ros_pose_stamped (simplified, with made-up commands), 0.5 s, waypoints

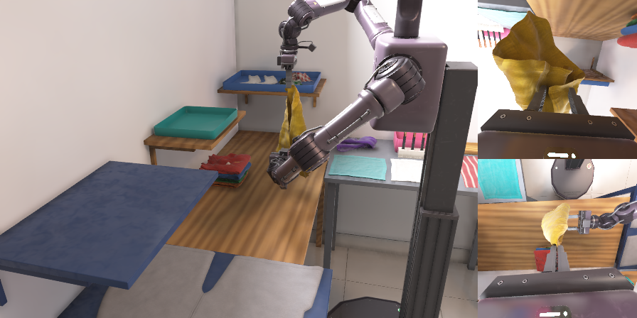R 448 -196 1269, 0 0 -100, -5 100 0, 2. L 436 -160 1000, -1 -100 0, 100 -1 0, 44. Base. Camera 166 1374 1624, 28 -88 -39, -96 -29 -3
right_pose: {position: {x: 0.4475, y: -0.1963, z: 1.2688}, orientation: {x: -0.024, y: 1.000, z: 0.000, w: 0.001}}
right_gripper: {position: 0.0018}
left_pose: {position: {x: 0.4357, y: -0.1600, z: 1.0002}, orientation: {x: 0.502, y: 0.499, z: -0.502, w: 0.497}}
left_gripper: {position: 0.0440}
base: {forward: 0.0000, left: 0.0000, turn_left: 0.000}

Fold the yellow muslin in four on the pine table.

right_pose: {position: {x: 0.4474, y: -0.1963, z: 1.2685}, orientation: {x: -0.024, y: 1.000, z: -0.001, w: 0.001}}
right_gripper: {position: 0.0000}
left_pose: {position: {x: 0.4349, y: -0.1679, z: 1.0001}, orientation: {x: 0.502, y: 0.499, z: -0.502, w: 0.497}}
base: {forward: -0.0002, left: 0.0002, turn_left: 0.000}
